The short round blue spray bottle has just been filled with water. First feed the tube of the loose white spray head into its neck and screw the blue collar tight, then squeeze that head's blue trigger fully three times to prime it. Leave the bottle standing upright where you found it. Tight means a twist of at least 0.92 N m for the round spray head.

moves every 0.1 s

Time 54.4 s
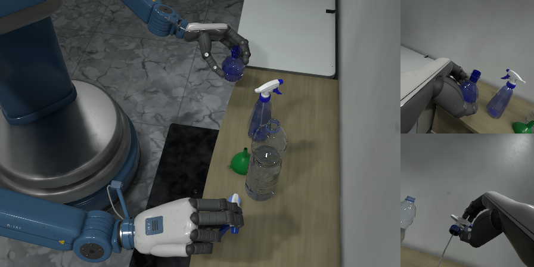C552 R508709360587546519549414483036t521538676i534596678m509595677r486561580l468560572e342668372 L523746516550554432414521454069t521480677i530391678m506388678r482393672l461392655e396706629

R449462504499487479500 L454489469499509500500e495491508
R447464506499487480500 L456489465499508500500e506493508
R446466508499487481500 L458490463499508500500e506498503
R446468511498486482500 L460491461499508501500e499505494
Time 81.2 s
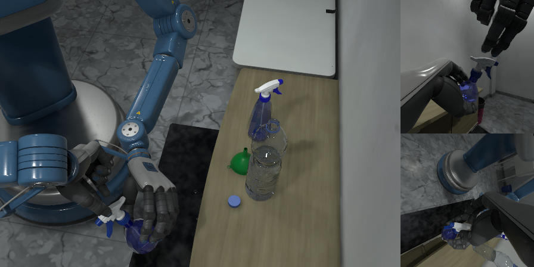C552 R442716375544589488456533584034t521539677i534594678m509595678r486557593l469556584e324661366 L458750371486550414436562546066t521478677i530393678m505390678r482395672l461394655e478726544

R502502500486473506500t500504500i500496500m500497500
R505508500492486504500t500505499i500498500m500499500e522491501
R506513500496495503500t501514496i499494498m500495498r500501497l501500498e516497502
R506512499t500502500i500498500m500498500r500500501l501500500e513502503
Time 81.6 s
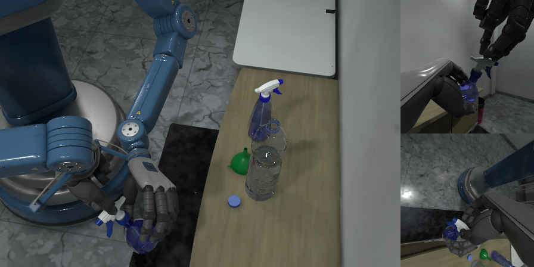C552 R443720374542590487435540564024t521546675i534590678m509592677r486557593l470556584e332657365 L458750371486550414436562546066t521478677i530393678m505390678r482395672l461394655e478726544

R504510500t500500501i500497501m500497501r500500501e510507504
R502506500500500500500t500498502i500503501m500498501e507506503
R501502501502505499500t500502501m500496501e501506502
R499500501507514498500t500504500m500495500
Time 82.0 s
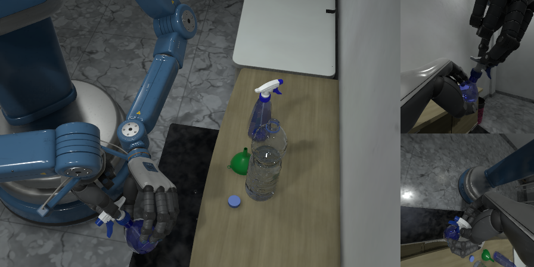C552 R445723374542590487436539566022t521547677i533591678m509588678r486557594l470556584e334659366 L458750371486550414436561546066t521478677i530393678m505390678r482395672l461394655e478726544

R498500501513527496500t500505500m501500500
R498501502518539494500t500505500m500501499e470521502
R498500502521545493500t500502500i500498500m500497499
R498500502522547492500t503515495i499491498m499487496r500500498l500500498
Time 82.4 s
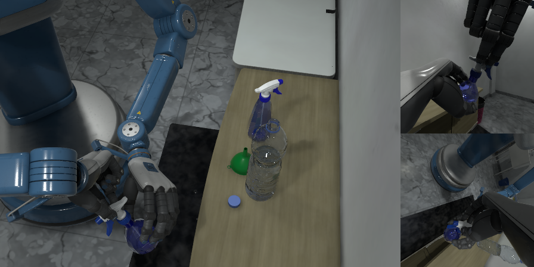C552 R444724375540590486480523595019t520550677i533591678m509590679r486557594l470556584e323666367 L459750371486550414436561546066t521478677i530393678m505389678r482395672l461394655e479726544

R499500502523548491500t505528488i498485495m499480492r500500496l500500496 L499498501
R500499503523548491500t505535484i498484494m499478490r500500496l501500496
R500499502522546491500t502533485r500500496l501501496e449524514
R500499502520543491500r500500496l501501497
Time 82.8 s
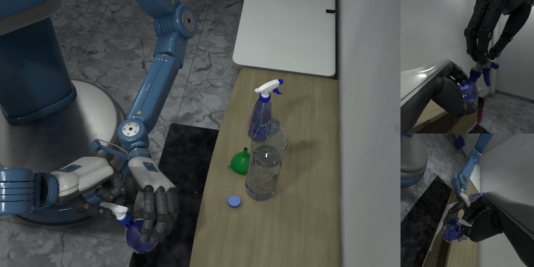C552 R445724376540591487548492588010t524554675i533585676m510586678r486557589l470556580e303677372 L458750371486550415436561546066t521478676i530393678m505389678r482395672l461394655e479726544

R500498502517537492500r500501496l501501497
R500498502510523494500r499501496l500501497
hold
Rt500532486m497479491r499501496l500501497
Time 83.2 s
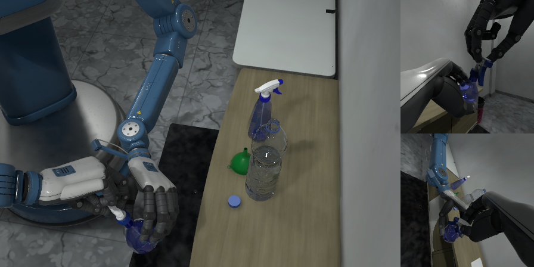C552 R445724376541590487574475563010t524554675i533585676m510586678r486558584l470558576e292681376 L458750371486550415436561546065t521478676i530393678m505389678r482395672l461394655e479726544

hold
R500498501500501499500r500501497l500501497
R500498501503507499500m500480491r500502498
R501498501506514498500
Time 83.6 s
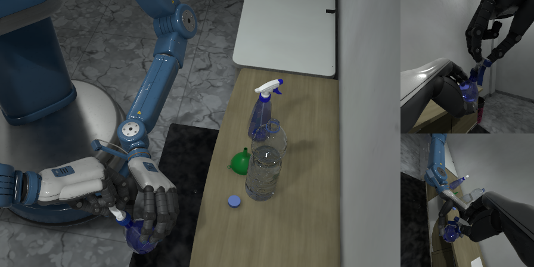C552 R445724376541590488576473560010t524554676i533585676m508586678r486559580l469559572e291681376 L458750371486550415436561546065t521478676i530392678m505389678r482395672l461394655e479726544

R501498502508518497500
R501498502508518497500t499532486r499502499
R501498501508518497500
R501498501508518497500
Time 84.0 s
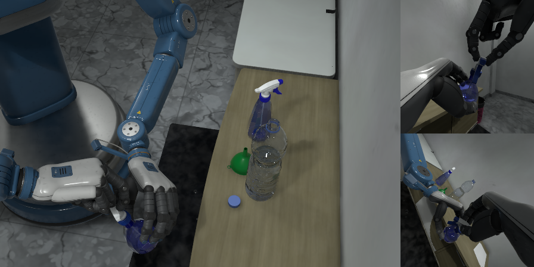C552 R445724376541590488587465535010t524554676i533585676m510586678r485561579l469559572e286685379 L458750371486550415436561546065t522478676i530392678m505389678r482395672l461394655e479726544

R501498501508519497500
R501498501507518497500
R501499501507517497500
R501499501506515498500i498490497m497478489
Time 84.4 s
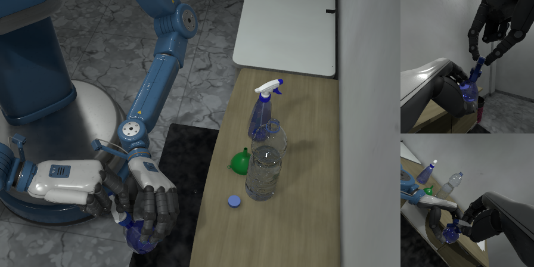C552 R445723377542590489591459508011t520553676i533583676m510588679r485561579l469559572e284693386 L458750371485550415436560547065t522477676i530392679m505389678r482395672l461394655e479726544

R501499501506515498500
R501498500506515498500 Lt498461491i499523495r501506499
R501499500506515498500t507534485i499493497m499476488
R501499500505515499500
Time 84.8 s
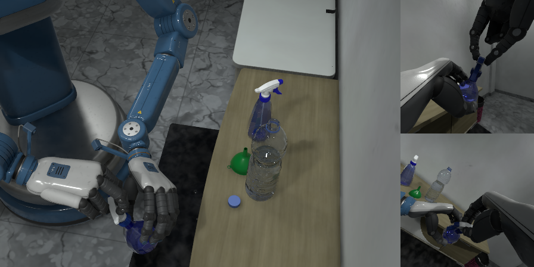C552 R446723377543590490589456486011t515552675i532580675m509589679r485561579l469559572e285703394 L458750371485551415436560547065t522477676i530392679m505389678r482395672l461394655e479725544

R501499500506516499500t510535485i500495498m499475488
R501498500506516499500
R501499500506516498500t513536485i500497499m497474487
R501499499506516499500
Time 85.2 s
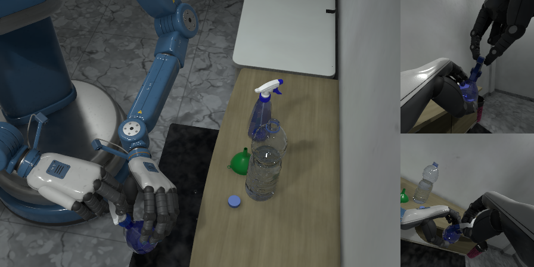C552 R446723377543590490582456464011t513552675i533578675m512590679r485561579l469559572e289713403 L458750371485551415436560548065t522477676i530392679m505389679r482394672l461394655e480725544

R501499499506516499500t515536485i499498499m495472487
R501499499506515499500t517536485m495471486
R500499499504512500500t519537485i500499500m497474488
R500499499503509500500t522536486i499495498
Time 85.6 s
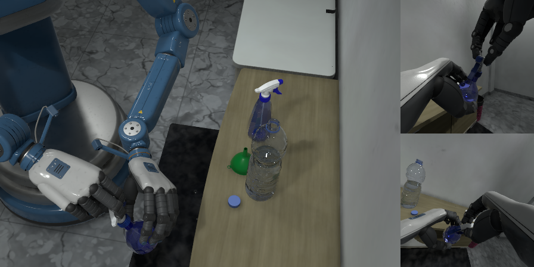C552 R446723377543590490574458447011t510551675i532577674m510591680r485561579l469559572e294721411 L458750371484552416436560549065t521477676i530391679m505388679r482394673l461394655e480725544

R500499499502508500500
R500499499502508500500t522537485m495471486
R500499499502507500500
R500499499502507500500t525538484i500497499m496473487
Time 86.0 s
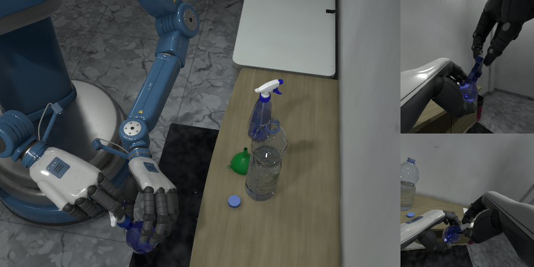C552 R446723377544589490569459441011t510551675i531575673m510591680r485561579l469559572e296723415 L458750371484552416436560549065t520476676i530391679m505388679r482393673l461394655e480725544

R500499499503508501500
R499499501500499500500t527539484 L500498501500500500500
Rt528539483m495472486
Rm495471485
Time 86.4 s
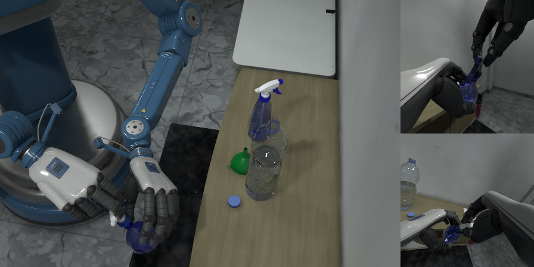C552 R446723377544589490570459442011t513551676i532576674m511591679r485561579l469559572e295723415 L458750371481554418437558552065t519477676i530392679m505388679r482393673l461394655e483723543

Rt527539483i499496498m496472486
L500498501
R500498499 Lt502463492m501517496
R500498499501505500500
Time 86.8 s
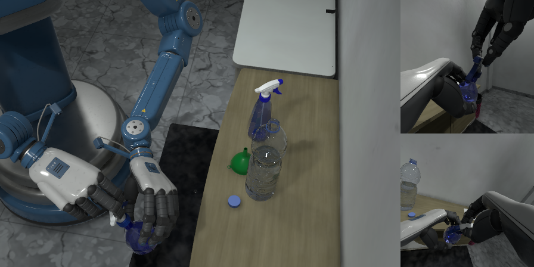C552 R446723377544589490570459442011t512551676i532576674m510591679r485561579l469559572e295723415 L458750371481554418437558552065t519476676i530391679m505388679r482393673l461394655e483723543

R500498499502506500500
R500498500502506500500
Lt503463492
hold
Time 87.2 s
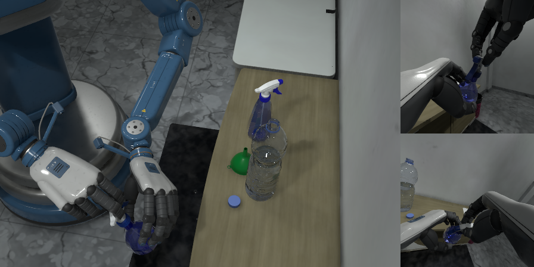C552 R447723377544589490568459440011t512551676i532576674m510591679r485561579l469559572e297724416 L458750371481554418437558553065t519476676i530391679m505388679r482393673l461394655e483723543

hold
R499499501500500500500
Lt504463492m501517495
hold
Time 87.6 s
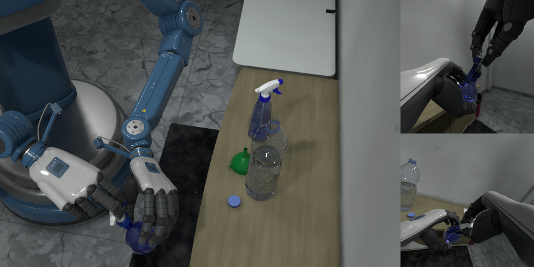C552 R446723377545589490570458442011t513551676i532576674m510591679r485561579l469559572e295723415 L458751371481554418437558553065t519476676i530391679m505388679r482393673l461394655e483723543

hold
hold
R500498499500501501500t518531489i499497499m498478491
R500498498499499501500t508510498i500499500m499492498 Lt505463492
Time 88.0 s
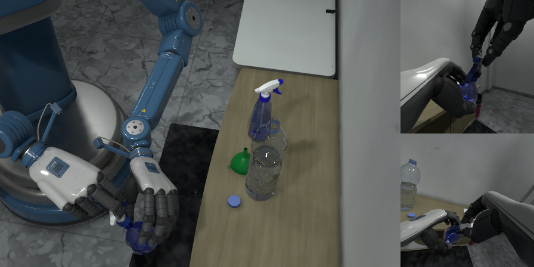C552 R446723377545589490570458442011t512551676i532576674m510591679r485561579l469559572e295723415 L458751371481554418437558552065t519477676i530391679m505388679r482393673l461394655e483723543

R499498498496493501500t500499500i500501500m499500500
R498499500494486502500m499501500
R497499501491480502500t501500500i500501500r501500500l499500500
R496497500490477502500t501500500i500501500m500501500 Lt500461491m501514496r501505499
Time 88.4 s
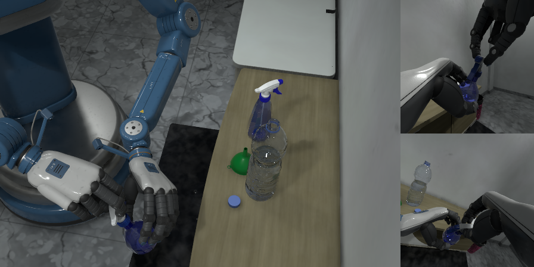C552 R446723377544589489581456461015t512548676i532578674m510592680r486561579l468559572e289715405 L458751371483553417437559550065t523478677i530392678m505390678r482396672l461394655e481724544

R493492500492480502500t501498500i500503500m500503500
R490486501495485501500t504492500i501511502m500505499r500499502l500500502
R487482501501492499500t506488500i501518503m499507498r499499505l502497507
R484481499508499498500t506488501i501519503m499508499r499498505l502498505 L500498501499499501500
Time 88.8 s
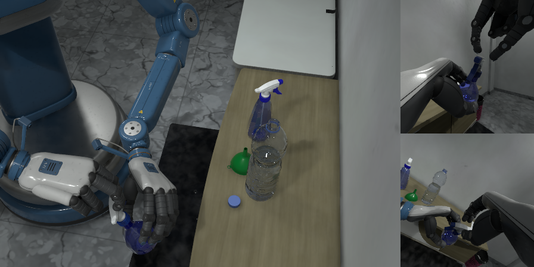C552 R443718377545589492587455482031t516541676i533590676m510597679r486560582l468558575e282702394 L458750371484552416436559549065t523478677i530393678m505390678r482396672l461394655e481725544

R481484495517506496500t504489500i501516501m499509499r500497509l502498507 L498499502499498503500
R479490492524511495500t503490500i500513501m500509500r500499506l500500504 L496499502499496505500
R478497488529515493500t502490500i500512501m500510500r500501505l500501504 L494500502499493508500
R478503486532517492500t501490500i500511500m500510500r500500503l501500502 L492501502499490511500
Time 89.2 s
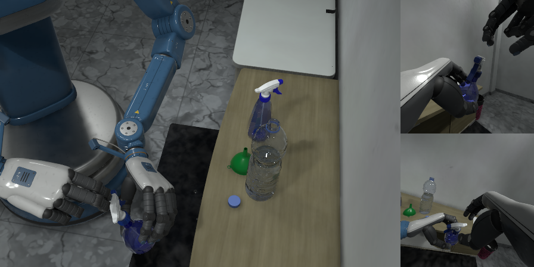C552 R435713375552584512579457456061t521527676i533610678m509609678r486558590l469557582e273702398 L457751372485550415429555545065t522478677i530393678m505390678r482396672l461394655e476727544

R480509486534519492500t500489500i500511500m500510500l501499503 L491501503499489513500
R484514488535519493500t500490500i500509500m500509500r500499502l501499501 L491500503498488514500t499460491
R490518492534519493500i500505500m500505500l500499501 L490501503498487515500
R497522495532518493500i500501500m500501500 L489501503498487514500e466514492
